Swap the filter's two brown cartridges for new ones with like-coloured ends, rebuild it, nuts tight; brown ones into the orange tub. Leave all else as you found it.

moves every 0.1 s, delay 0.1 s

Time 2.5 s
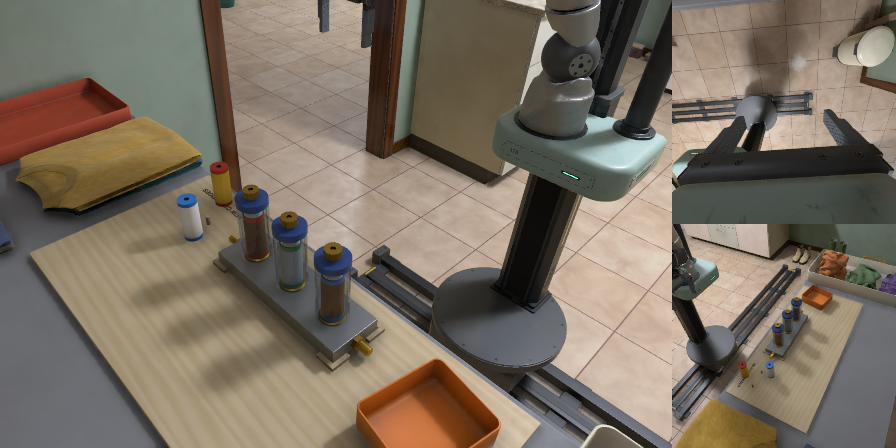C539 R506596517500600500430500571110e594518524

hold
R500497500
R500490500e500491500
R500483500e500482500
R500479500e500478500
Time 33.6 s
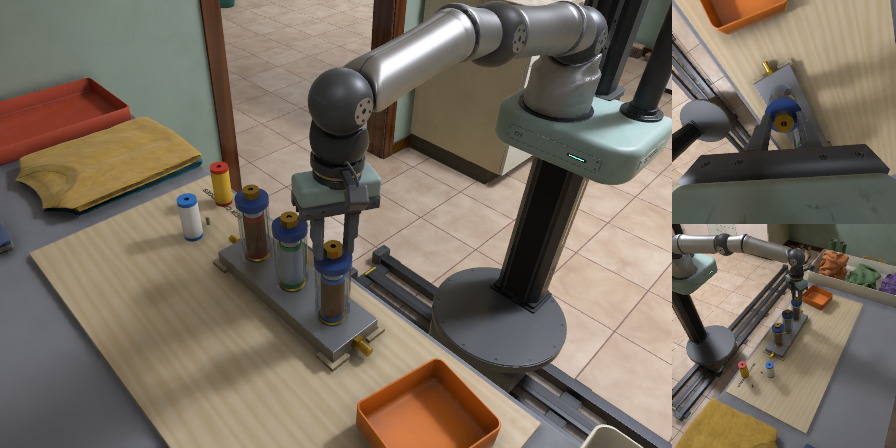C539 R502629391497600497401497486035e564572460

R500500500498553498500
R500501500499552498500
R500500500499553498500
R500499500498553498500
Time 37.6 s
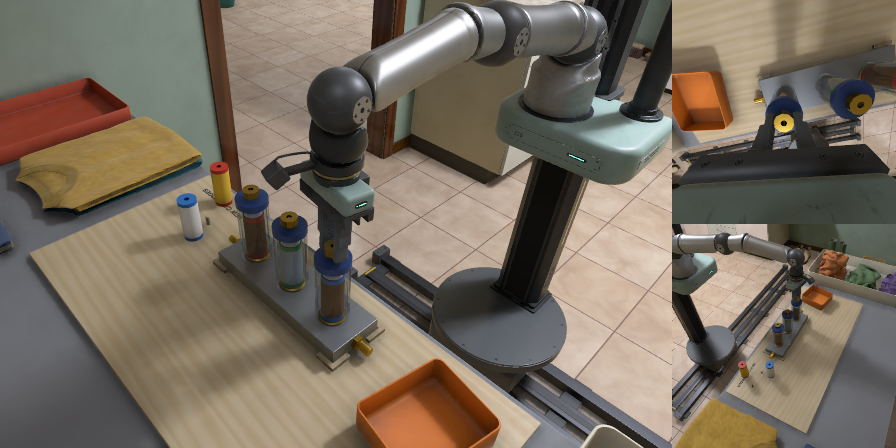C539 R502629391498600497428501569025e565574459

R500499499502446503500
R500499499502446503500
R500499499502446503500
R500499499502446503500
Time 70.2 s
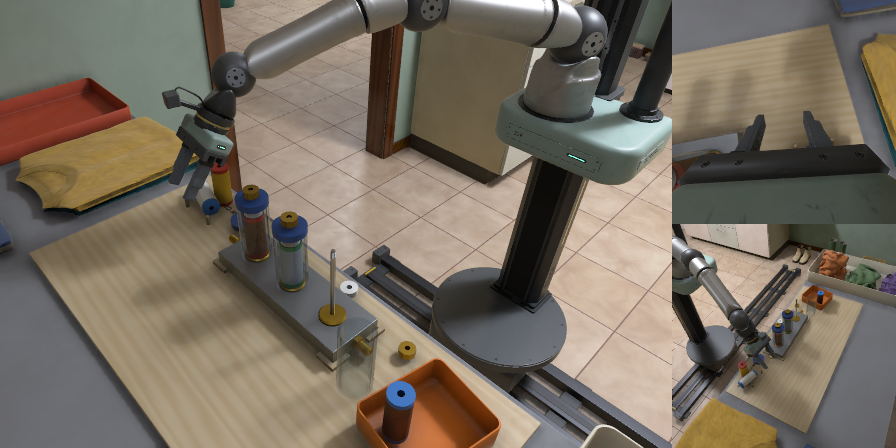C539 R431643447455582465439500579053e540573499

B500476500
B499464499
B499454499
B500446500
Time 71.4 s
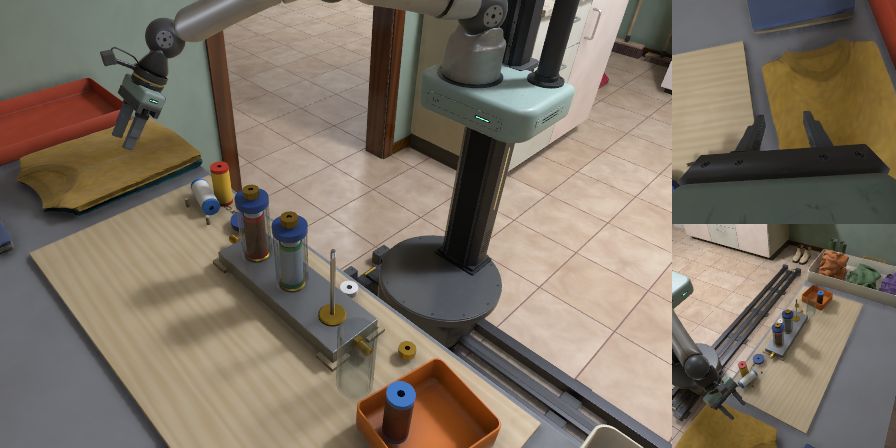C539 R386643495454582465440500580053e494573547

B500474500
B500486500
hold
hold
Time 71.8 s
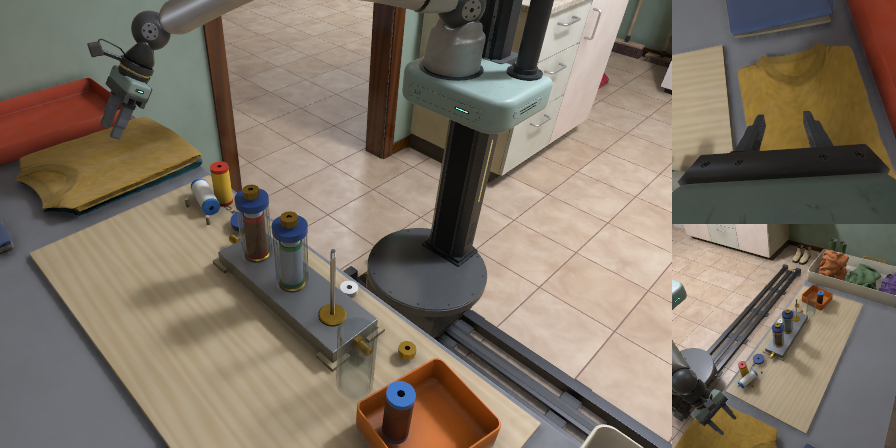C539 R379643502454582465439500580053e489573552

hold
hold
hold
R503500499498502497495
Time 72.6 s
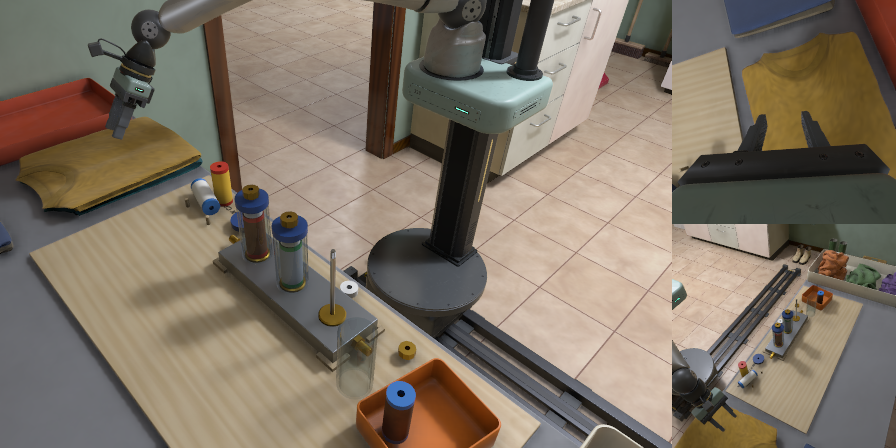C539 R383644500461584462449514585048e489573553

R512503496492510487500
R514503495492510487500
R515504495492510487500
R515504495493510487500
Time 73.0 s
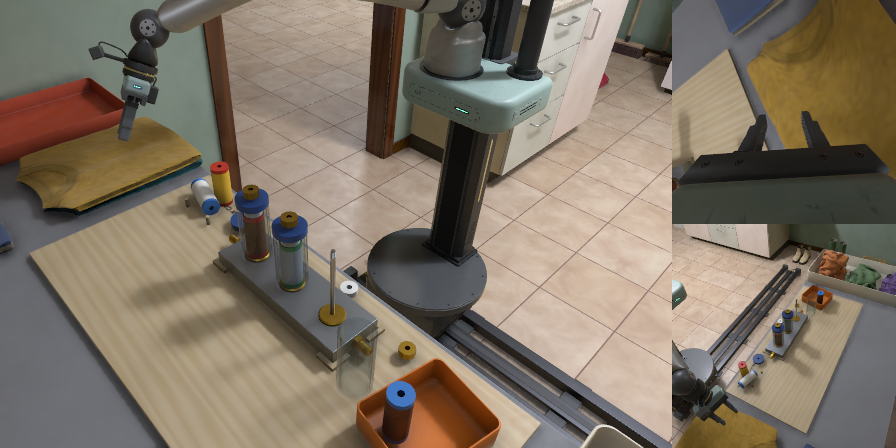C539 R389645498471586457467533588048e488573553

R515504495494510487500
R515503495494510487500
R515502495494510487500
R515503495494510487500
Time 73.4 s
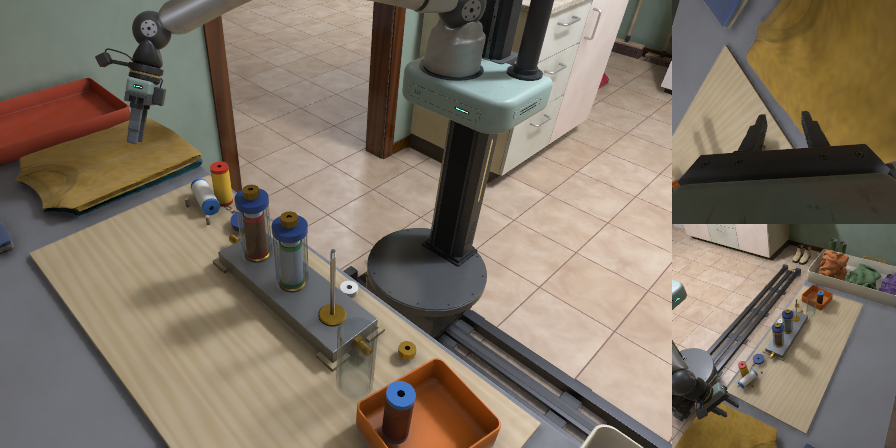C539 R396647496481586453489545588048e488572554

R515504495495510486500
R515504495495509486500
R515504495495509486500
R515503496496510486500
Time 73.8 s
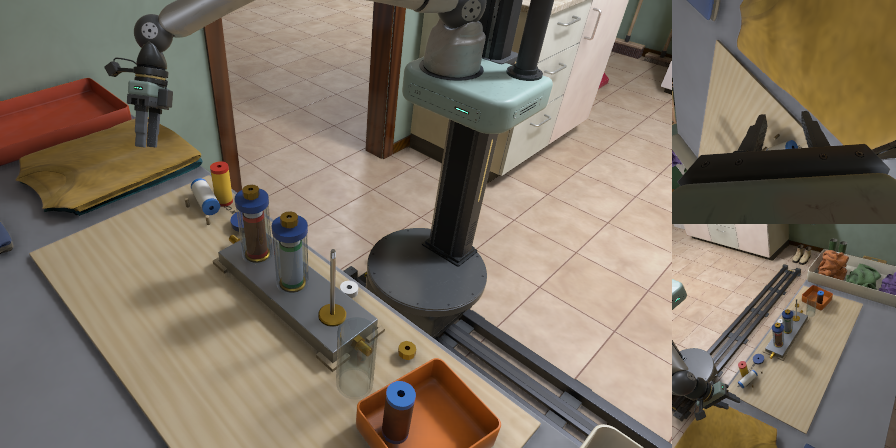C539 R402649494492586449512552585048e488572554

R515503495496510486500
R515503494497510486500
R516503495497510486500
R516503495497509485500
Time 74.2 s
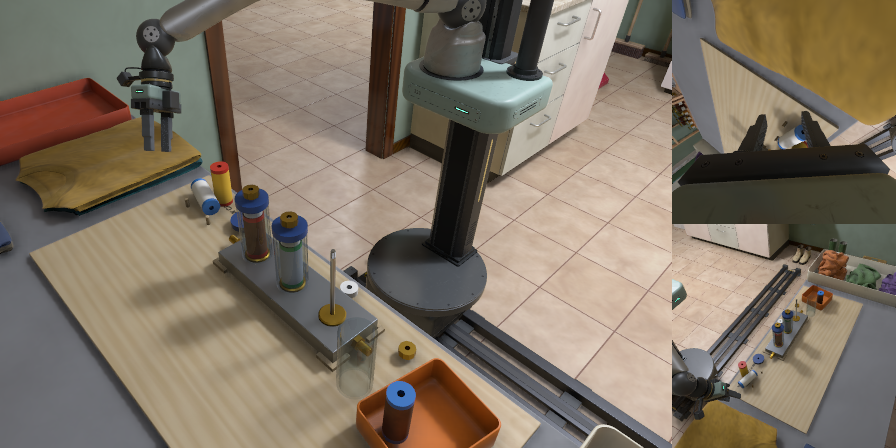C539 R409650492502584445536551578048e488572554

R515503495497509485500
R515504494498509485500
R515503494498509485500
R515504495499509485500
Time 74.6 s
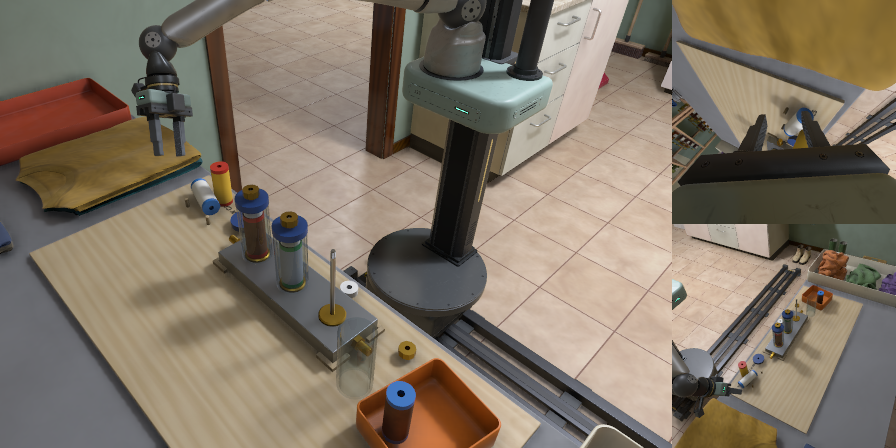C539 R417651489514579441560541569048e488574554

R515505495499509485500
R515504495499509485500
R514505496499509485500
R512505496500508485500
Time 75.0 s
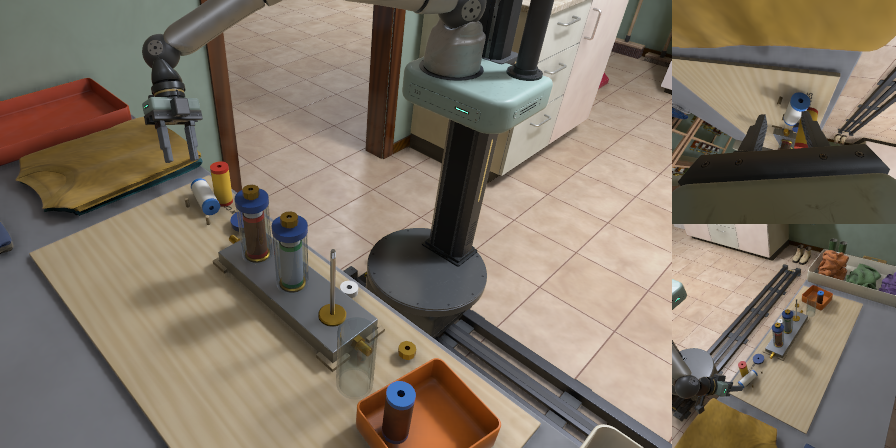C539 R422653487523575438575528560048e487575554

R511505496500508484500
R509506497501508484500
R507506498501508485500
R504506498501506488500
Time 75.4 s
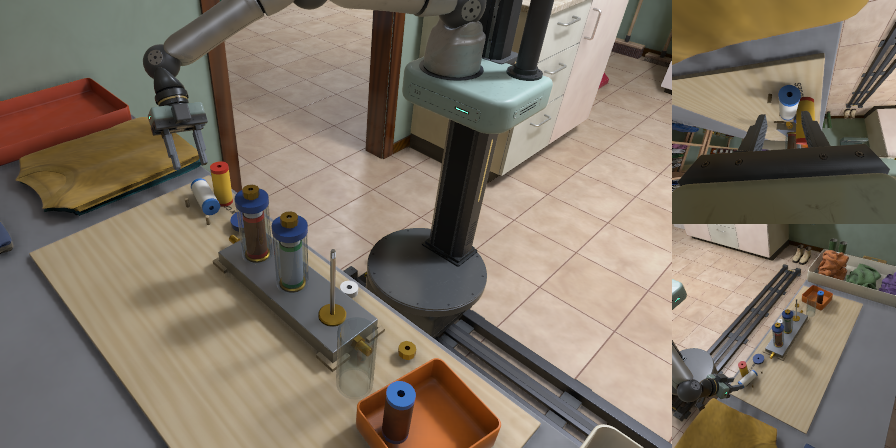C539 R426656486532569436586507551048e486582554

R502505499500504491500
R501504500500502495500
hold
hold
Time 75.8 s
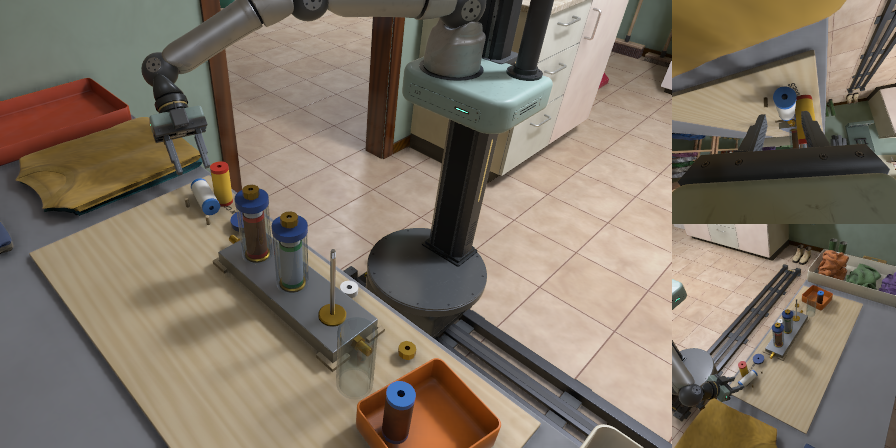C539 R427657486535567435588500547048e486586554

hold
R504512494
R508524488
R508524488
R504516494
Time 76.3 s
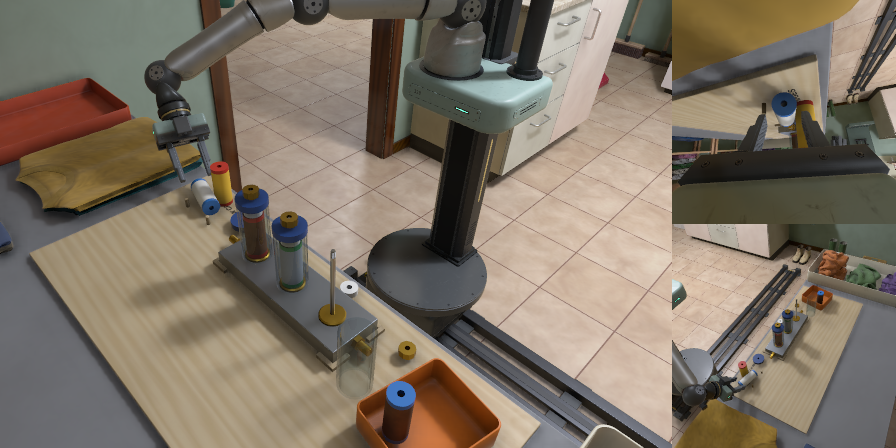C539 R429665482536567435588500548048e486590551

R502510497
R501507497
hold
R500501500
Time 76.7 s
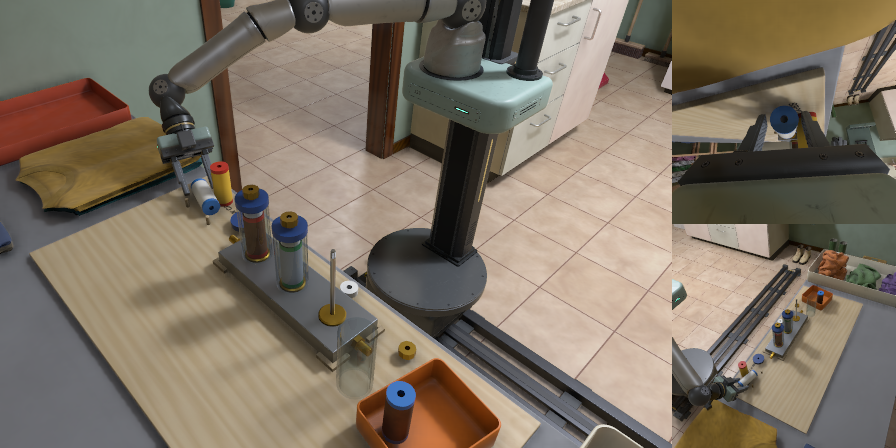C539 R430668481536567435588500548048e486593551

R500500501500501500479
hold
R500500500
hold
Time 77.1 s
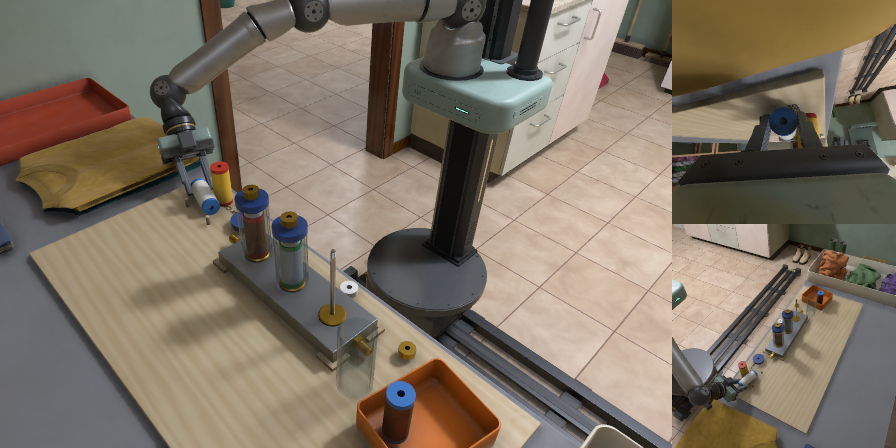C539 R430668481535567434588500547036e486592551

hold
hold
R498495499
R497489498
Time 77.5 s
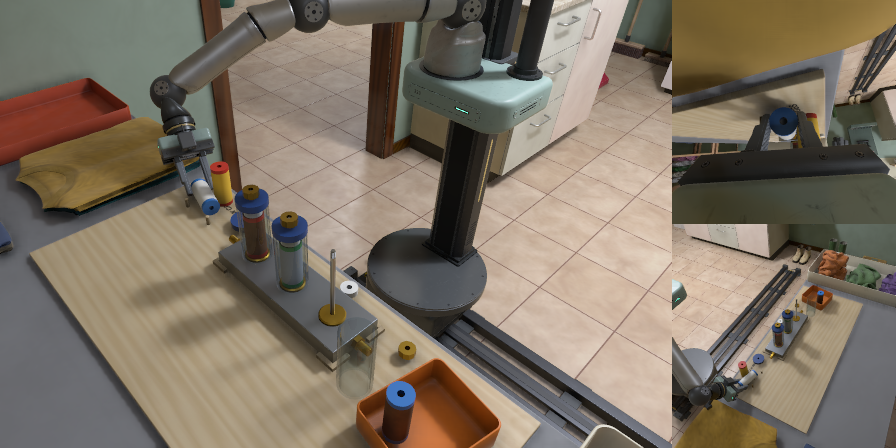C539 R430667481535567434588500547036e486592551

R495481498
R494474497
R495467497
R496464498500499501500
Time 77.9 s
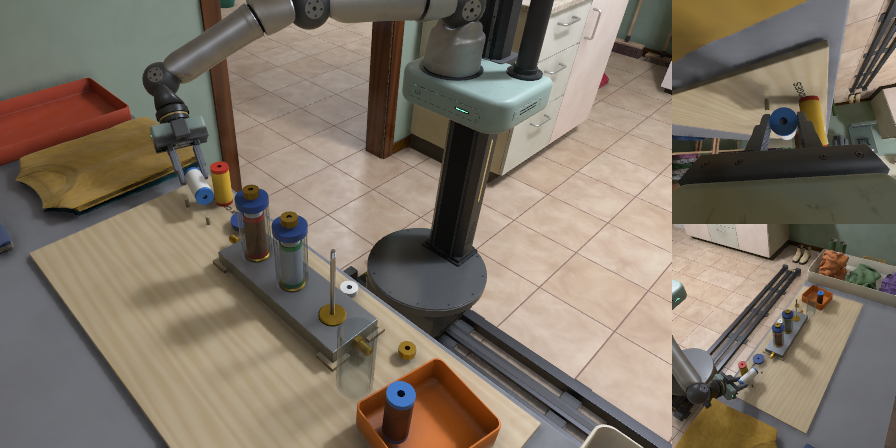C539 R428656480535567434588500547036e487588550

R498467499500497503500
R499472498501495506500
R501475497503493510500
R502477497504491513500
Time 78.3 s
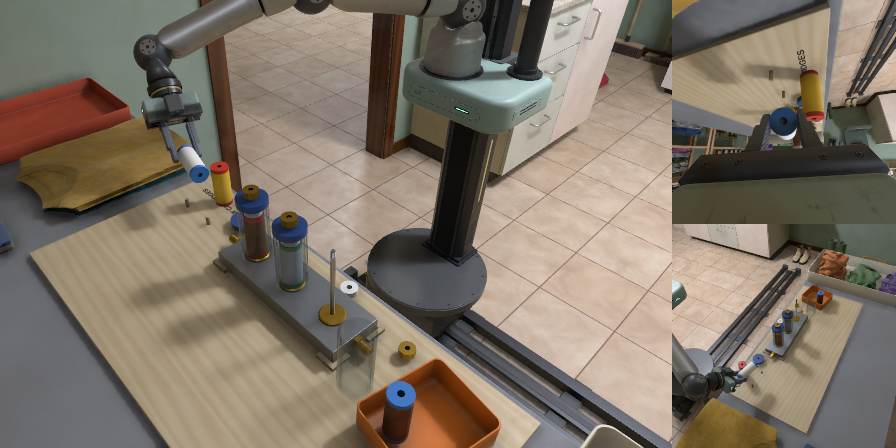C539 R427644479533572438585507553036e488578549

R502477496504489514500
R502478495505489514500
R503479494505489514500
R504480493504489514500
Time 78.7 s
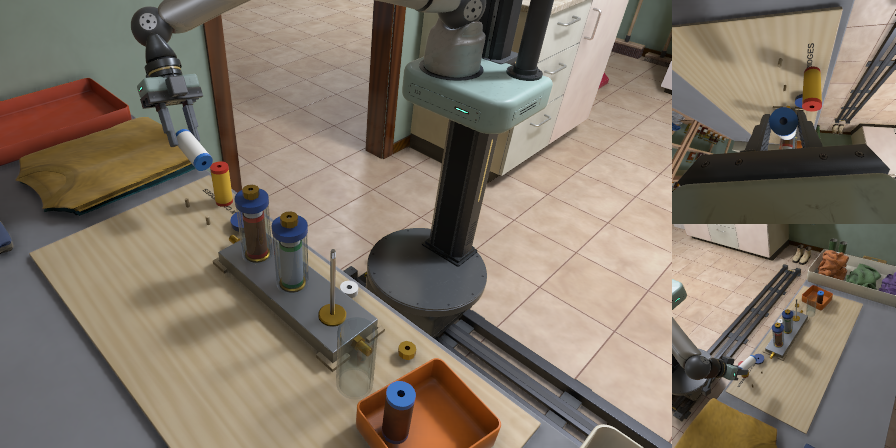C539 R428634477526582448571520567036e493567545

R504481493504490514500
R504481493505490515500
R505482492505489515500
R504484492504489514500
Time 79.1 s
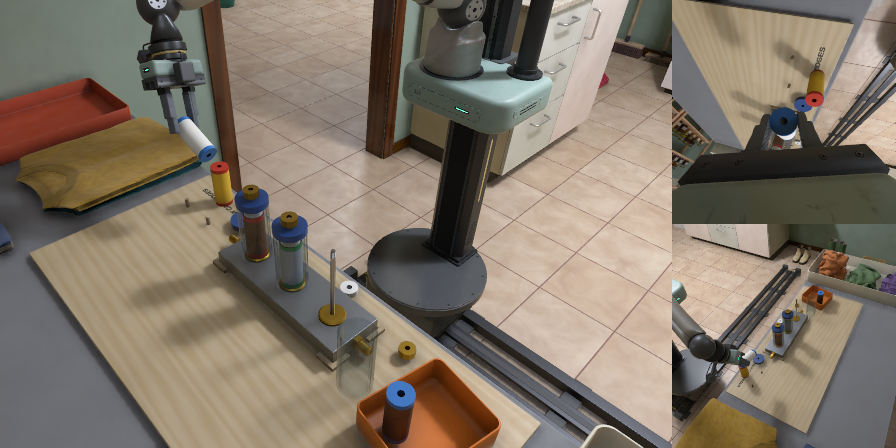C539 R430626474514589457554529579036e500555541

R505484491504490514500
R506485491504490514500
R506485490505489514500
R505486490505489514500
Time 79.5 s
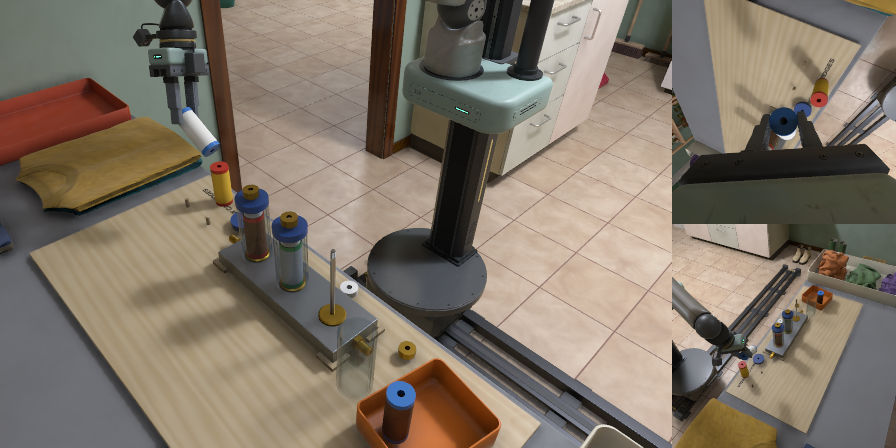C539 R432619470500593464533534588036e507546538

R506487490504490514500
R507488490504490514500
R507488490505489514500
R506489490505489514500
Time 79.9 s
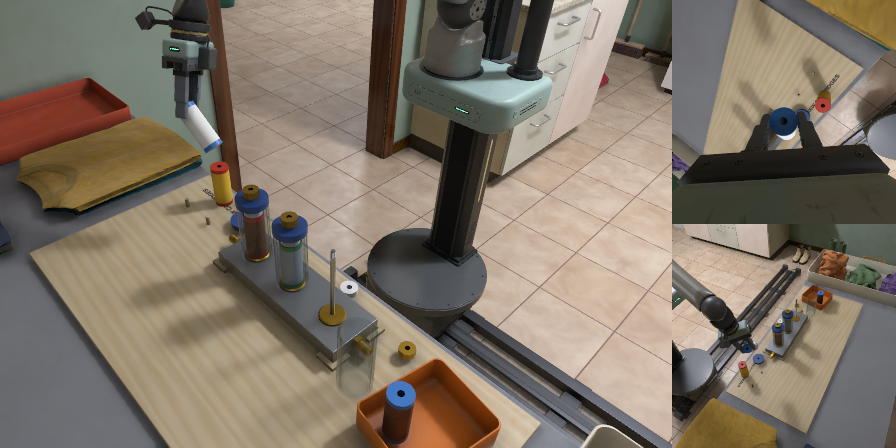C539 R435614465485594469511532594036e516539535

R506489490504490514500
R506490490504490514500
R506491490504489514500
R506491490504489514500
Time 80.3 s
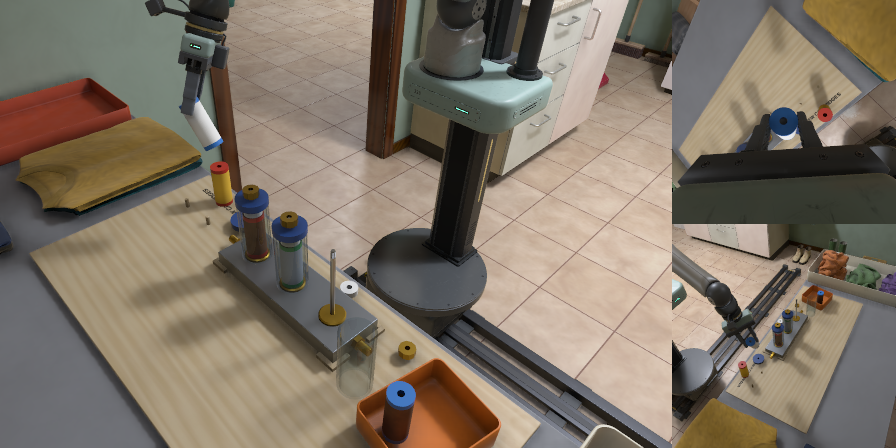C539 R438609460468590471486526596036e523533533

R506491491504490515500
R506492491505490515500
R506492490505489514500
R505493491504489514500
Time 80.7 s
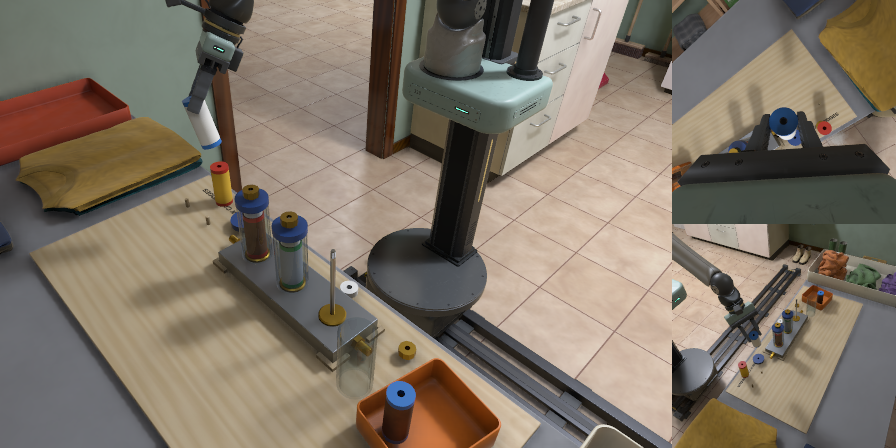C539 R441606457455585471468515594036e531528531

R505493492504490514500
R506494492504490514500
R505495491503492511500
R504495493503494508500
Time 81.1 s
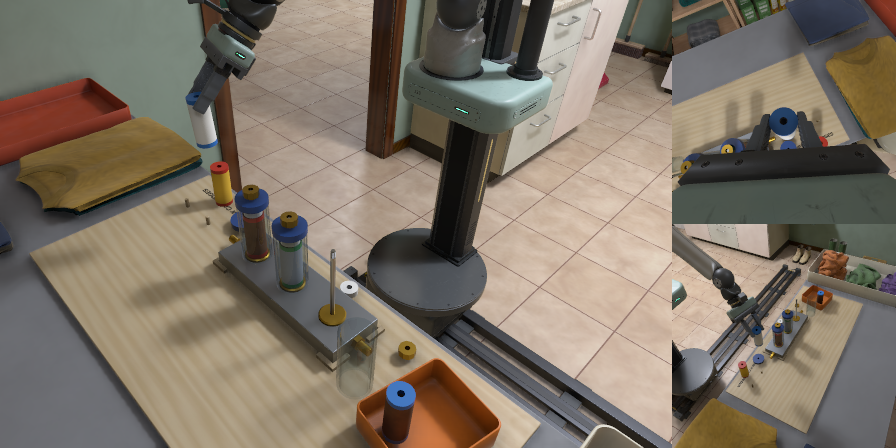C539 R443603453443575468452502588036e538525529

hold
R502499499
hold
R500500500
B500501500
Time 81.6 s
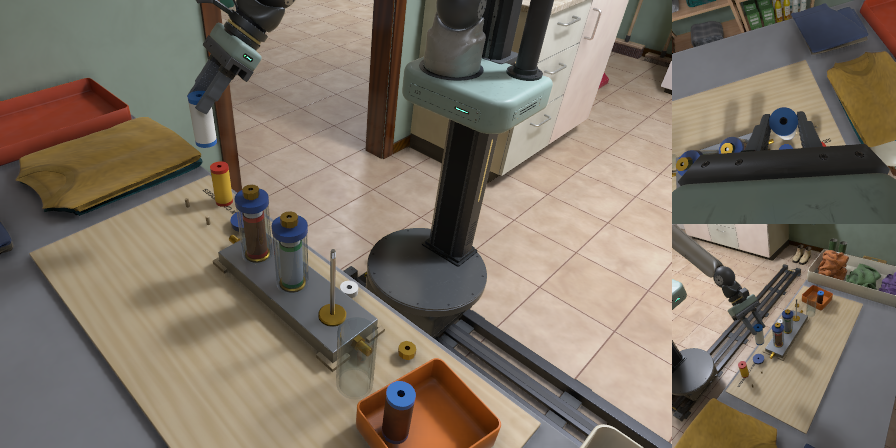C539 R444602452442575467451500587036e540525528

B500507500
B500517500
B500529500
B500540500
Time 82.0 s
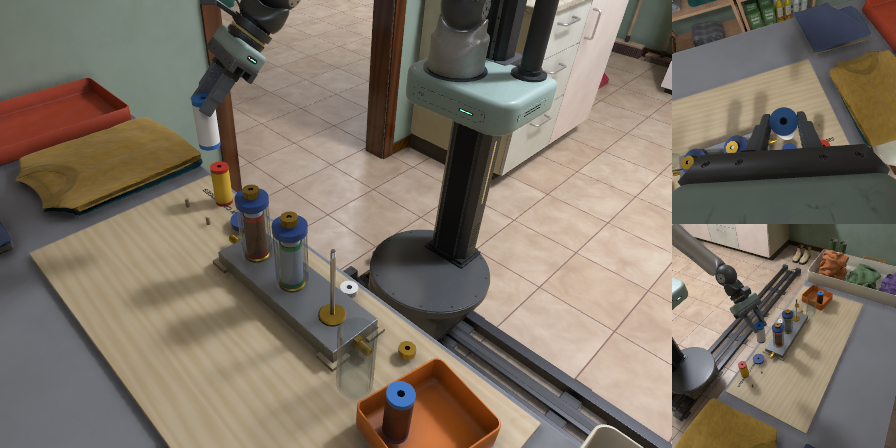C539 R448603447442575467451500587036e544525523

B500549499
B501556499
B501561500
B500563500
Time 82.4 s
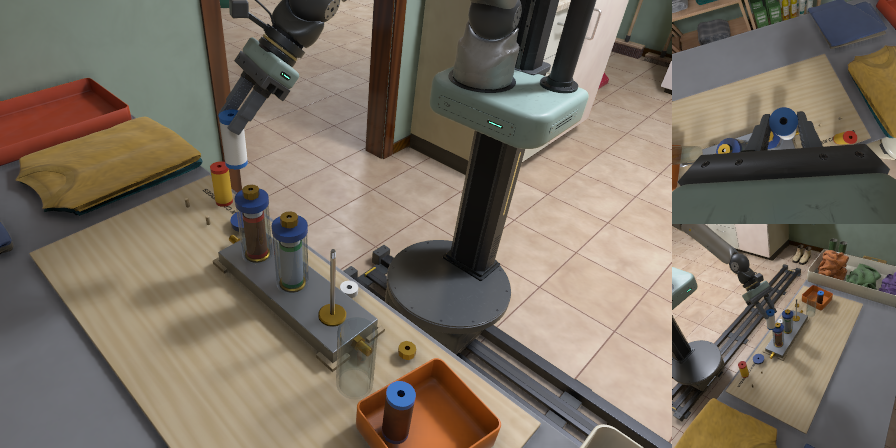C539 R464603430442575468451500587036e561525506

B500564499
B500563499
B500559500
B500552500
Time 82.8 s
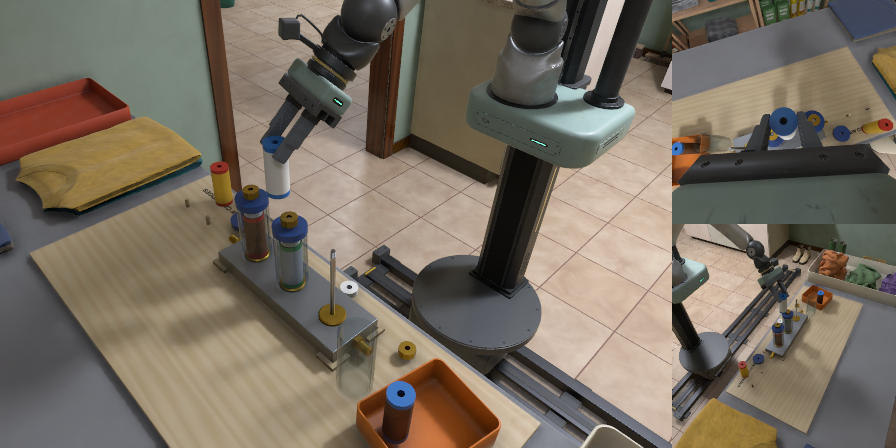C539 R484602410442575468451500587036e580525486

B500544500
B500534500
B500523500
B500512500
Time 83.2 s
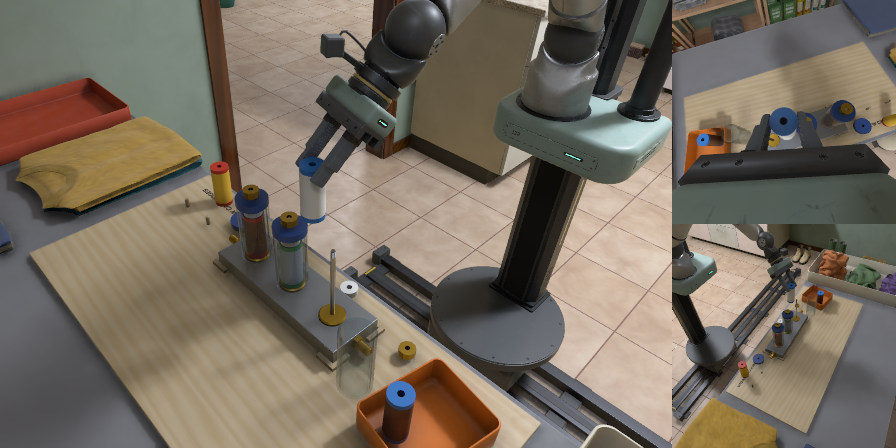C539 R495602399442575468451500587036e591525475

hold
hold
hold
hold
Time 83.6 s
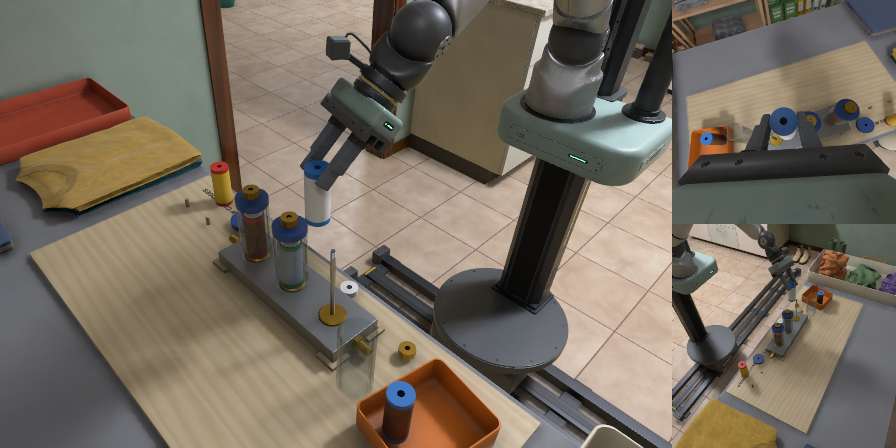C539 R495603398442575468451500587036e591525474

hold
hold
R508502489
R515506478
R515512478499500500500
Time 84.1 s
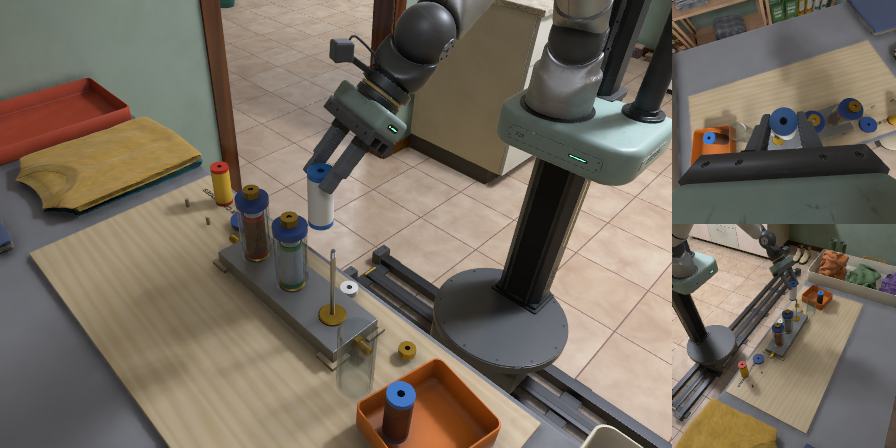C539 R498604394442575468451500587036e593527471

R509515486
R504510494
hold
R501500500500499499500
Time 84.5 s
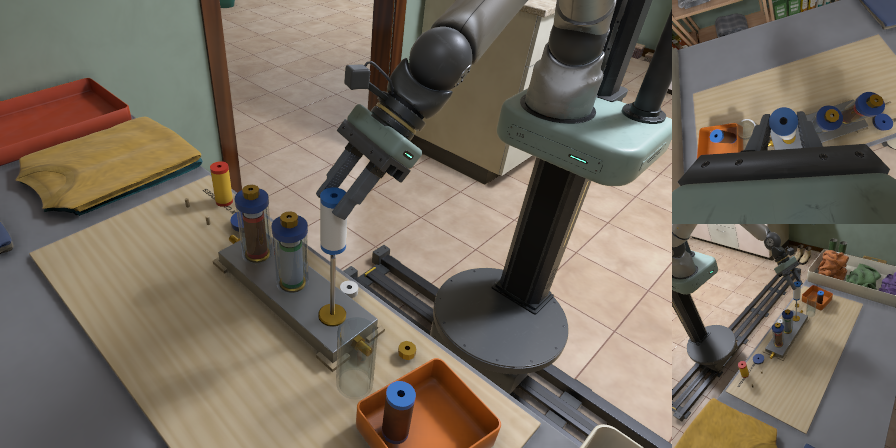C539 R501608390442574467451501587036e594529468

hold
hold
R499501500
R499503500500501501500
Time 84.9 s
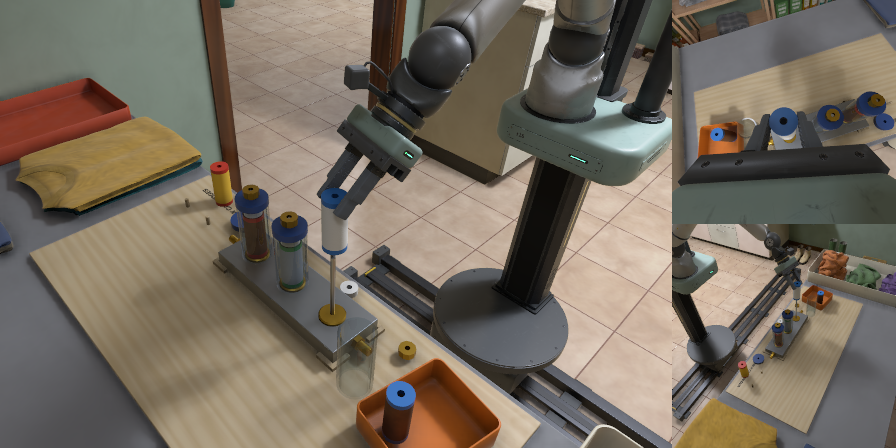C539 R501608390443575466451501587036e593529468

R499505500
R501506500
R500506501
R500505500
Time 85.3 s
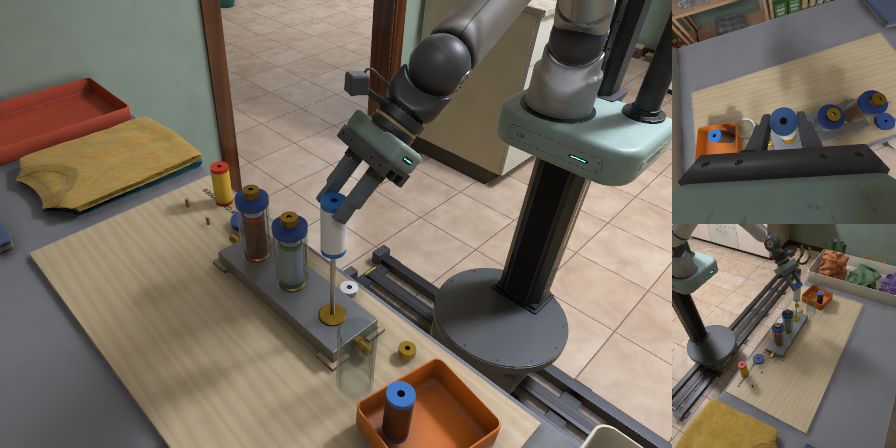C539 R501610390442574467451501587036e594530467

R500504500
hold
hold
R500516500
R500530500500501499500
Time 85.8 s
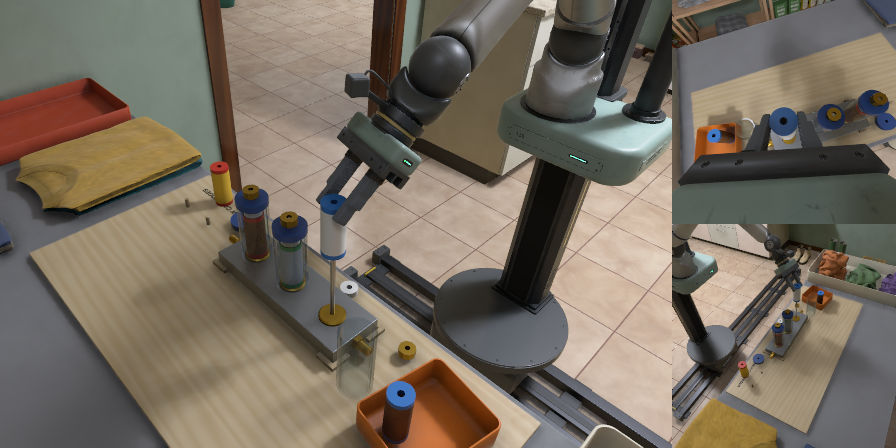C539 R501611390442574467451501587036e594530466

R500539500
R500542500
R500543500
R500543500
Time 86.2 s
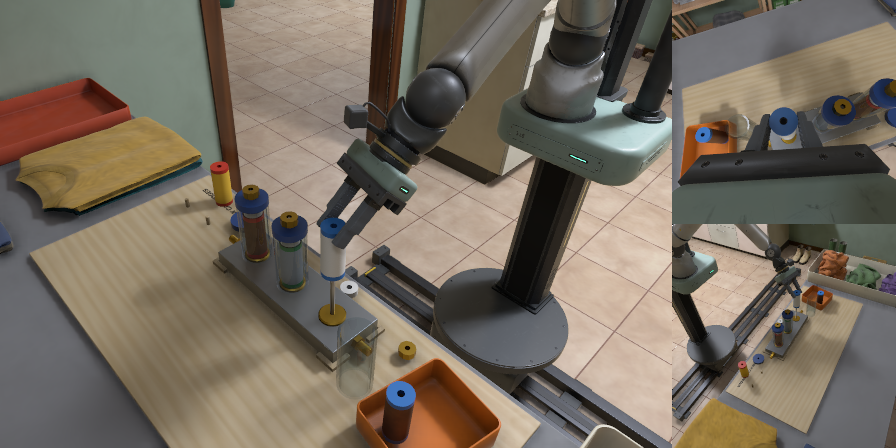C539 R501625390442574467452501588036e593537461

R500542500
R500540500
R500534500
R500525500
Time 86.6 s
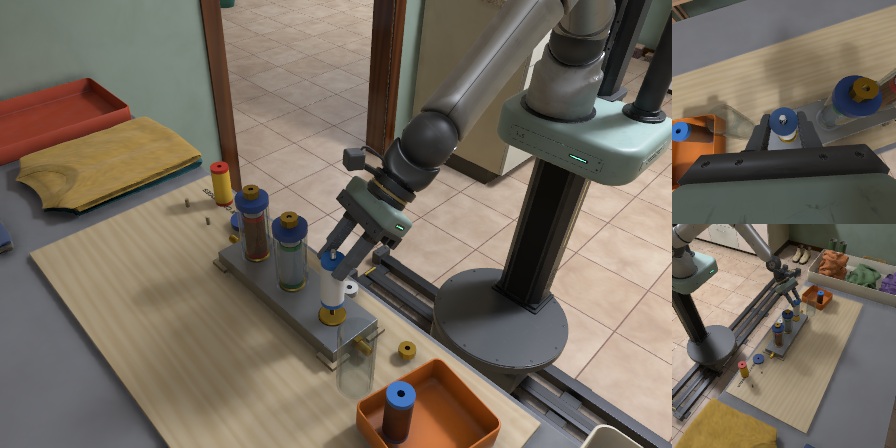C539 R501641390442574467452501588036e592544455

R500515500
hold
hold
R500503500501500500517
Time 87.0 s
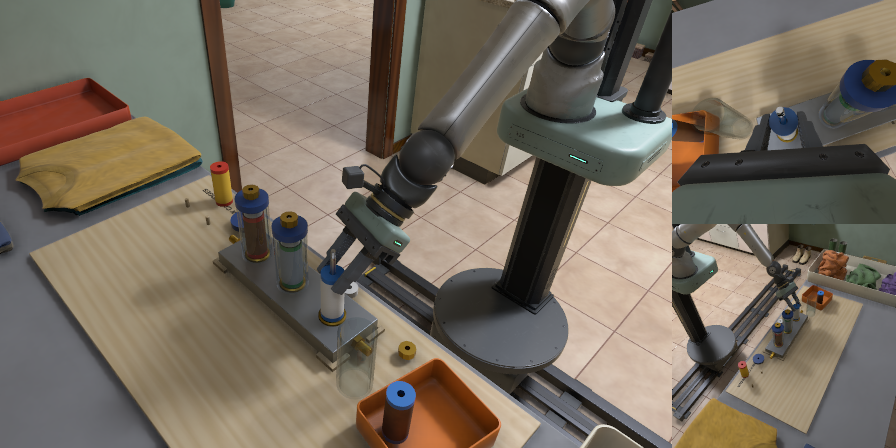C539 R501644390442574467452501588036e591546454

R500501500
hold
R500496500500500499500
R500486500501499498500
